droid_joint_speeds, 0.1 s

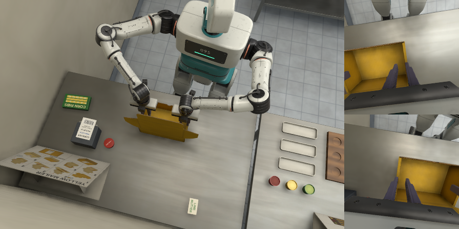R joints 110 42 -116 106 101 -75 51, 444 -195 940, 0 0 -100, -14 99 0, 27. L joints 109 11 -113 97 107 -70 87, 415 13 935, 0 1 -100, -14 99 1, 26. Torso joints 374. Base. Camera 872 119 2272, -33 -13 -93, -37 93 0

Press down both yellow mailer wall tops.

[-0.14, -0.03, -0.04, -0.05, -0.10, 0.10, 0.00, 0.79, -0.02, -0.01, 0.00, -0.04, 0.01, -0.01, -0.03, 0.79, 0.000, 0.000, 0.000, 0.00]
